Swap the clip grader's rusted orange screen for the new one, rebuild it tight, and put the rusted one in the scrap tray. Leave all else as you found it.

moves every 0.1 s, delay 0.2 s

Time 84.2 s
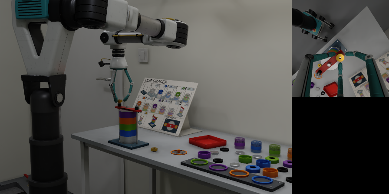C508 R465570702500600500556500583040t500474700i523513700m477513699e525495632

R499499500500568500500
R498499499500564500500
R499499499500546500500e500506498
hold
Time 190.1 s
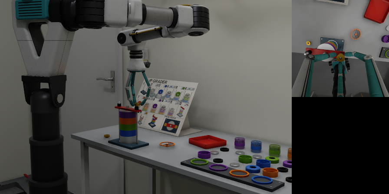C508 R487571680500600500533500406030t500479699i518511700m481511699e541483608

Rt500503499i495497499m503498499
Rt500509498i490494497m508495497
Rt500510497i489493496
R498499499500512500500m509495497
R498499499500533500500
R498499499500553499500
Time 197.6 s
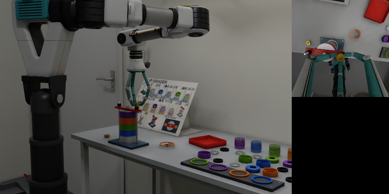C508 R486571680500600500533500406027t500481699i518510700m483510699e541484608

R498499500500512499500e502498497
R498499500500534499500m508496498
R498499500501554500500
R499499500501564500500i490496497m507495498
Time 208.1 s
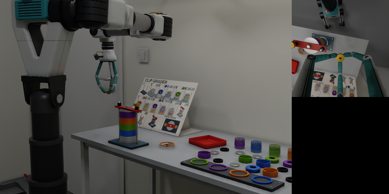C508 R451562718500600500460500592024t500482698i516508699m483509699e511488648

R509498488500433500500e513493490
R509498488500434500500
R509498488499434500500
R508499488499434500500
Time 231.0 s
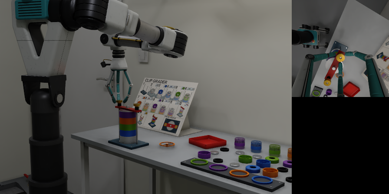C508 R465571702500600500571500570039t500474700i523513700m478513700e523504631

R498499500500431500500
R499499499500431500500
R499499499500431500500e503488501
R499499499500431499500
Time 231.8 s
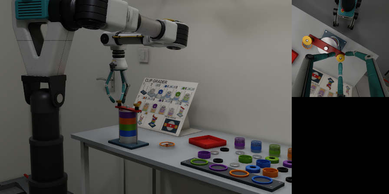C508 R465571702500600500425500566040t500474700i523513700m477513700e525496632

R498499499500431500500
R498499499500432500500
R499499500500432500500e501490501
R499499500500431500500
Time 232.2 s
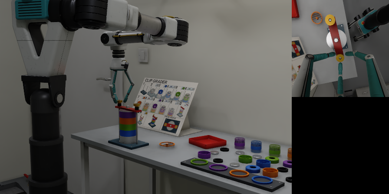C508 R465571702500600500400500491040t500474700i523513700m477513700e525493633

R499498500500431500500
R498499499500431500500
R498499499500431500500
R498499500501431500500e501491501
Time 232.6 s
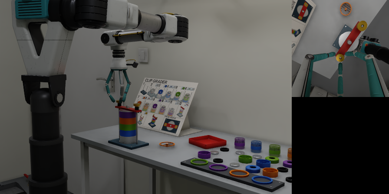C508 R465571702500600500438499422040t500474700i523513700m477513700e525490633

R499498500501431500500
R499499499500443500500
R499499499500465500500
hold
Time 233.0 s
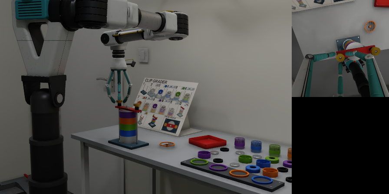C508 R465571702500600500505500400040t500474700i523513700m477513700e525487634

hold
hold
hold
Rt500506500i495498500m506497500
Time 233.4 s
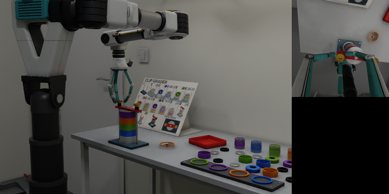C508 R465571702500600500535500406040t500474700i523513700m477513700e525486634

Ri490495500m510494500
Rt500506500i495498500m505497500
Rt500506500i495497500m504497500
Rt500504499i496497499m505497498
Rt500508497i490494496m511494496
Rt500512496i485491494m516491494
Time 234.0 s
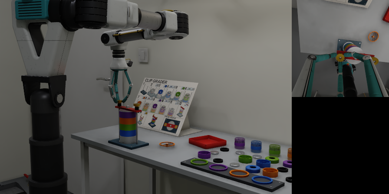C508 R465571702500600500534500406026t500480700i517510700m484509700e526486634

hold
R498499499500512500500t500511496i486492495
R498499499500533500500
R499499499500553499500
R499498500500565499500e500505499
R499498500500568500500
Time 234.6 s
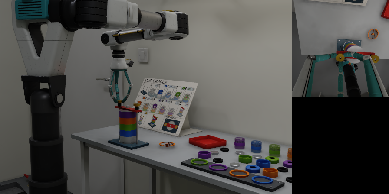C508 R465571702499600500522500402024t500481699i517509699m485510700e526487634

R499499499500569500500
R499499499500569500500i485494495m513490495
R499499499500569499500e500508498
R499499499500569499500
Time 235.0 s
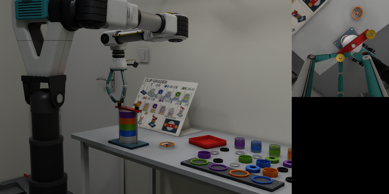C508 R465571702500600500447500415024t500481699i516508699m485510700e525489633

R499498499500569500500
R499499499500569500500e500507498
R499499499500569500500
R499499499500569499500
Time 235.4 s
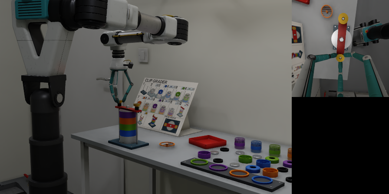C508 R465571702500600500402500480024t500481699i516509699m484509700e525492633

R498499499500569500500
R498498499500569500500e499508499
R499499499500569500500
R498498499500569500500
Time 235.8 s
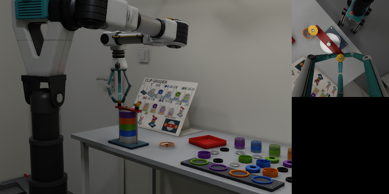C508 R465572702500600500419500558024t500481699i516510699m484509700e525495632

R498499499500569500500
R498499499500569500500
R498499499500569500500e498510498
R498499499500569500500
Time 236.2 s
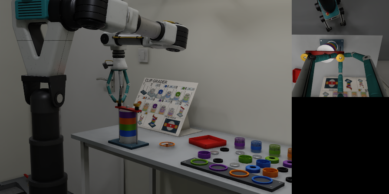C508 R465572702500600500486500599024t500482699i516510699m484509700e524499632

R498498499500569500500t500509497i485493494m515491494
R498499499500569500500
R498499499500569500500e497512498
R498498499500569500500
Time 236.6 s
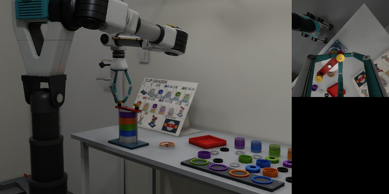C508 R465572702500600500563500578024t500482699i516510699m485510700e524503631

R498498500500569500500
R498498500500557500500
R499498500500536499500
hold
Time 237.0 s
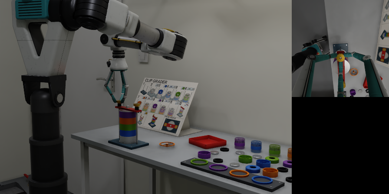C508 R465572702500600500600500508024t500482699i516510699m485510700e522507630

hold
hold
hold
hold
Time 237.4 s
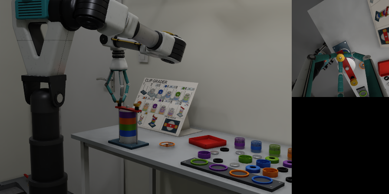C508 R465572702500600500597500476024t500481699i516509699m485510700e521509630

hold
hold
R498497500t500509498i484494495m514490494
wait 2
R498498500500499500500t500505499i492497498m507495498
R498498500500494500500t500500499i501500500m501500500
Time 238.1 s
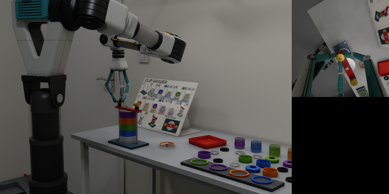C508 R465572702500600500597500477024t500481699i516510699m485509700e521509630

R498498500500476500500t500499500m500501500
R498498499500456500500t500498500i502500500m499501500e506488500
R499498499500441500500t500498500i502500499m499501499
R499499499500435500500t500497500i502501500m499501500
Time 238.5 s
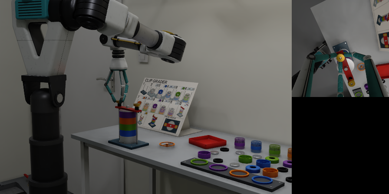C508 R465571702500600500599500485027t500480699i517511699m483510700e521509631

R499499499500433500500t500496500i504503500m495503499
R499500499499432500500
R499499500499431500500t500498500e504486501
R499499500499431500500t500499500m499500500
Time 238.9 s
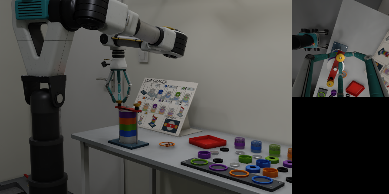C508 R465571702500600500578500563036t500476699i521512699m479512699e523504631

R499499500500431500500i501500500
R499499499500431500500
R498499499500431500500e504488500
R498499499500431500500
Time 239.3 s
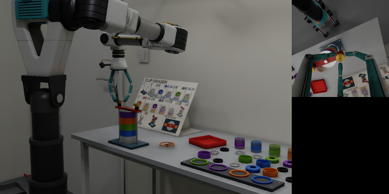C508 R465571702500600500508500600040t500474699i523513699m477513699e524500632

R498499500500431500500
R498499499500431500500
R499499500500431500500
R499499499500431500500e502489501
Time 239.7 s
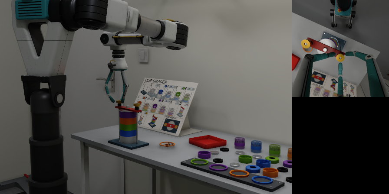C508 R465571702500600500433500574040t500474699i523513699m477513699e525496632

R499499500500431500500
R499498500500431500500
R498499499500431499500
R498499499500431499500
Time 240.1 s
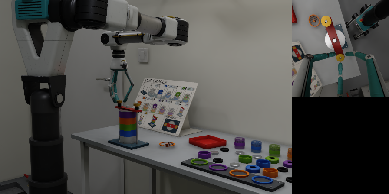C508 R465571702499600500400499501040t500474699i523513699m477513699e525493633

R498499499500431500500e501490501
R498499500500431500500
R499499500500431500500
R499499500500431500500
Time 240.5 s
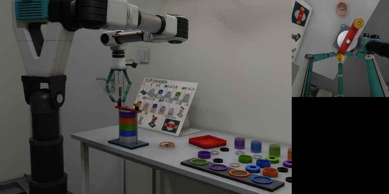C508 R465571702500600500430500428040t500474699i523513699m477513699e525490633

R499499499500431500500
R498499499500435500500e501492500
R498499499500454500500
R498498500500476500500
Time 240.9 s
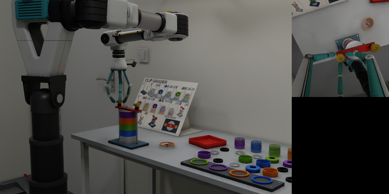C508 R465571702500600500505500400040t500474699i523513699m477513699e525488634

hold
hold
hold
R499499499
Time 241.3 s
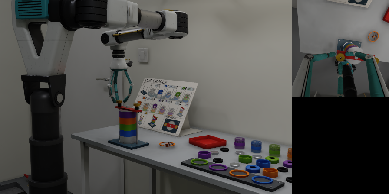C508 R465571702500600500535500406040t500474699i523513699m477513699e525486634

hold
R499500499
R499500499
R499500499
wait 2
Rt500504500i495498500m504498500
Rt500510500i491495500m509495500
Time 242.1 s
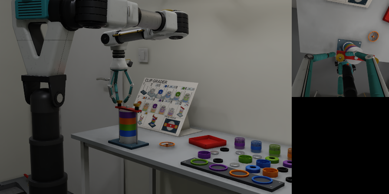C508 R465572702500600500534500406040t500474699i523513699m477513699e525486634

Rt500502500i496498499m504498499
Rt500506498i492495497m508495497
Rt500510496i488493495m511493495
Rt500510497
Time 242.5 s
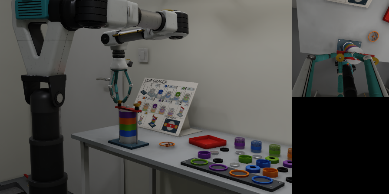C508 R465572702500600500534500406028t500479699i517510699m483510699e525486634

R498499499500512500500m511494497
R498498499500533500500
R498499499500553499500
R499499500500565499500i488495497
R499499500500568499500e501505498
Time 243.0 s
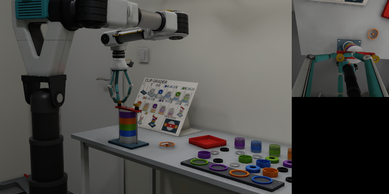C508 R465572702499600500521500402025t500480698i516509698m485510698e525487634

R499499499500569500500
R499499499500569500500
R499499499500569500500
R499499499500569499500i488495496m510492496
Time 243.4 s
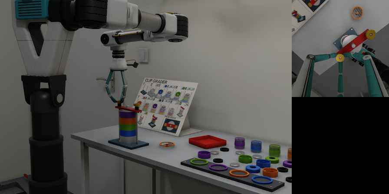C508 R465572702500600500447500415025t500481698i516509699m485510698e525489634

R499499499500569499500e500508498
R499499499500569499500
R499499499500569500500
R499499499500569500500
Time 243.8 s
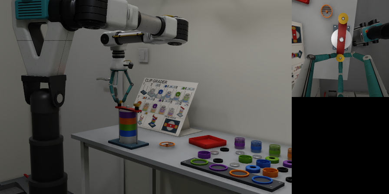C508 R465572702500600500402500480025t500481698i516509699m484510698e525492633

R499499499500569500500e500509497
R499499499500569500500
R499499499500569500500
R499499499500569500500
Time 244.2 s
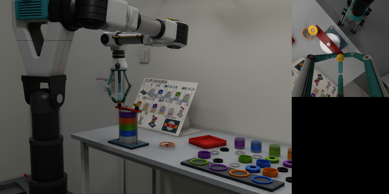C508 R465572702500600500418500558024t500481698i516509699m484510698e525495632

R499499499500569499500e499510498
R498499499500570499500t500507498i486495495m510490496
R498499499500570500500
R498499499500569500500e498512497
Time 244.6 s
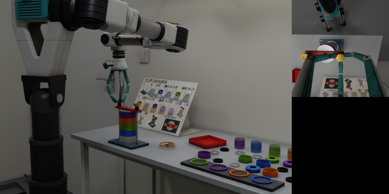C508 R466572702500600500486500599024t500481698i516509699m485511698e524499632

R498499499500569500500
R498499499500569500500
R498499499500569500500i485496495m508489496e498512497
R498499499500569500500
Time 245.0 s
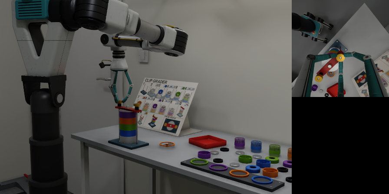C508 R466572702500600500555500584024t500481698i517509698m485510698e523503631

R498499499500569499500
R498499499500558499500i484498495m508488496
R498499499500536499500
hold
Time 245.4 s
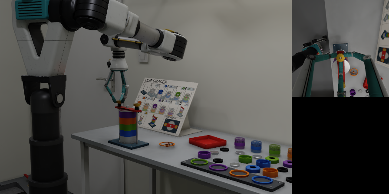C508 R465572702500600500600501508024t500481698i517508698m486511698e522508630

hold
Ri483499495m507487496
hold
hold
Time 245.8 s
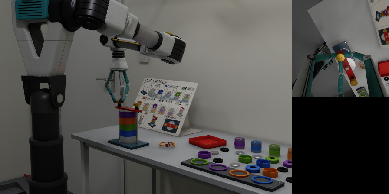C508 R465572702500600500597500477024t500481698i517508698m486510698e521510630

hold
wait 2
R499499499500500500500t500504499i491500498m503494498
R499499499500499500500t500499500i500500501m501500500
R499499499500498500500i501501500m499500500
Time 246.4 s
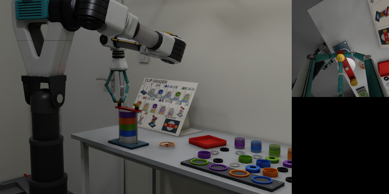C508 R465572702500600500597500477024t500481698i517509698m485510698e521510630

R499497500500498500500t500498500i501501500m498501500
R499491500500500500500t500498500i501501499
R499483500500503500500t500497500i502501500m497501500e503490501
R499472499t500491500i507505500m491504500
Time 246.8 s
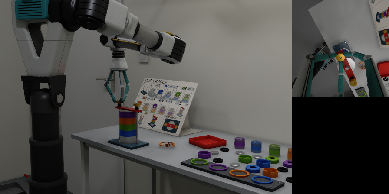C508 R465572702500600500598500479028t500479698i519510699m484511698e521510630

R503466497t500486501i512508501m486507501
R520470491500497500500t500482501i515510501m483509501
R540480483500493500500t500482501i516509501m483509501
R557490476500490500500t500489500i511506500
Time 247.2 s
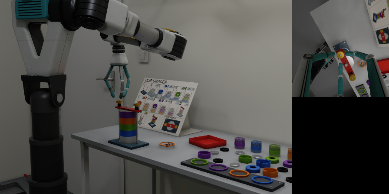C508 R466566702500600500597500477041t500472698i523513699m478514698e522506631

R565496472500489500500t500495500
R568499471500489500500e533489448
R567501472500488500500
R565509473500487500500
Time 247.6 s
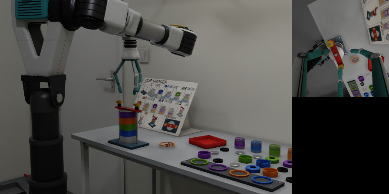C508 R483559695500600500599500486083t500452699i541524700m459524700e532502619

R560520475499487499500
R550538478499487499500
R539552483500487499500
R527564488500487500500e501517477
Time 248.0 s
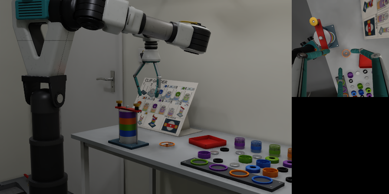C508 R506562686499600500600501501083t500452699i542524700m458524700e541500601

R519568491500488499500e498518485
R513568493500488499500
R511564494500489499500
R507555496501492500500
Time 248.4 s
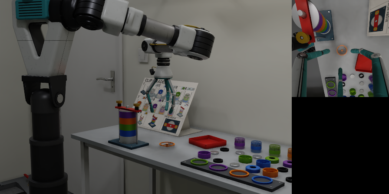C508 R517583681499600500599501516083t500452699i542524700m458524700e542505593

R504545497501495500500
R501533498
R500523499
R499512499
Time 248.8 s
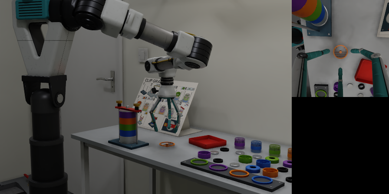C508 R521601680500600499597501526083t500452699i542524700m458524700e540512592

R499505499
hold
hold
hold
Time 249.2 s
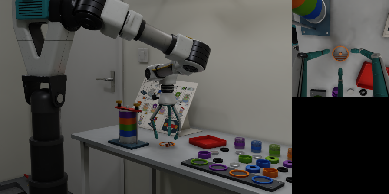C508 R521609679500600500596500527083t500452699i542524700m458524700e538515592

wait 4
R498498500
hold
hold
R498504500
R498510500
R498517500
R499521500
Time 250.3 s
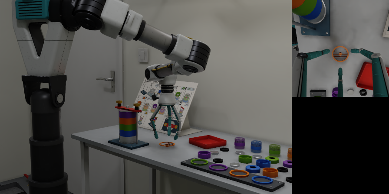C508 R521610679500600500596500527083t500452699i542524700m458524700e538515592

R499520499
R499516499
R499508499
hold
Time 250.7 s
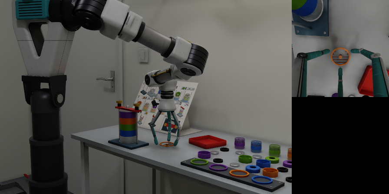C508 R521617679500600500596500527083t500452699i542524700m458524700e537518593

hold
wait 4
Rt500506500i495497500m505497500
Rt500511500i491495500m509495500
Rt500504499i494497499m506497499
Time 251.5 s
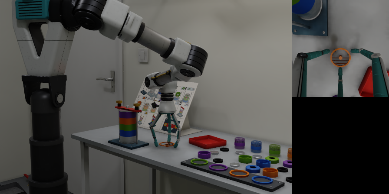C508 R521619679500600500596500527083t500452699i542524700m458524700e536519593

Rt500501500i499500500m501500500
Rt500503500i496498500m504498500
Rt500508499i492496499m508495499
R499495500
